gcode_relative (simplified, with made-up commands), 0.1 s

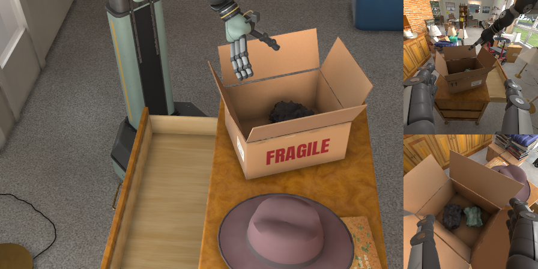R 760 -95 1179, 64 15 -75, 23 -97 1, 126, tips 0 -80 143, 23 78 144, 0 78 145, -23 78 145. L 484 234 1265, 68 -68 -29, -71 -70 -2, 126, tips 0 76 145, 23 -74 147, 0 -74 147, -23 -74 147. Camera 1693 -968 2174, -58 40 -71, 62 79 -6

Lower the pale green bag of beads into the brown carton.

M2
